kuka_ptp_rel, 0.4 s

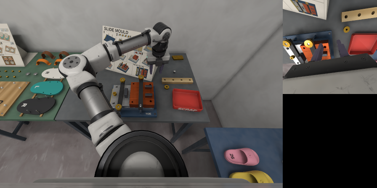R joints -42 95 85 103 -95 -94 113, 736 -84 143, 1 0 -100, 9 -100 0, 45. Torso joints 643. Base. Head 0 54. Camera 243 0 605, 58 0 -81, 0 -100 0

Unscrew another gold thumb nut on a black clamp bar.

PTP_REL {A1 -8.20, A2 0.40, A3 -3.23, A4 1.17, A5 -1.07, A6 -2.93, A7 28.88}
SET_torso({t1 -1.8})
